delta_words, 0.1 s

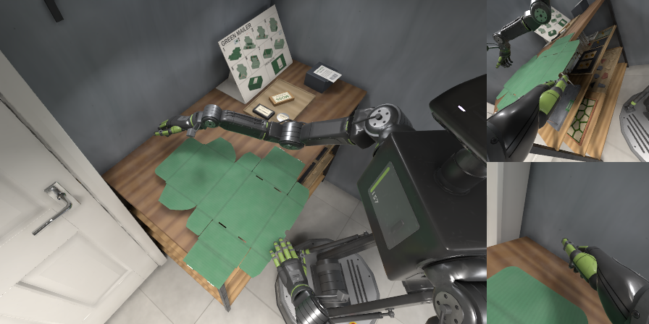R -278 823 684, -39 91 -12, -85 -31 42, 0, tips 65 96 80, 23 68 98, 5 70 104, -13 65 98, -30 58 84. L 161 955 222, -3 98 18, 20 18 -96, 29, tips 56 -104 74, 26 -140 101, 4 -155 101, -17 -146 97, -40 -123 85. Base. Camera 1770, 0 82 58, 100 0 0

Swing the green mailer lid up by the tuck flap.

R down 1 near 1 open 1t500500500m500500500r500500500l500501500 L down 7 near 1 tipaway 0 close 1t500500500i500497496m500502502r500500500 B500500500
